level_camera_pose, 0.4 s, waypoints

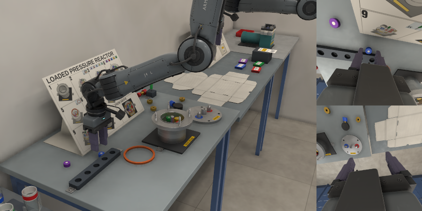R 246 410 1481, 0 100 0, 47 0 88, 94. L -200 644 1031, 0 100 0, 49 0 87, 38. Base. Camera 1510, 0 43 90, 100 -1 0
R562603620500600500547500588094 L450661508500600500549500587038 B500500500

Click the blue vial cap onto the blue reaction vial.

L451667508500600500548500588038
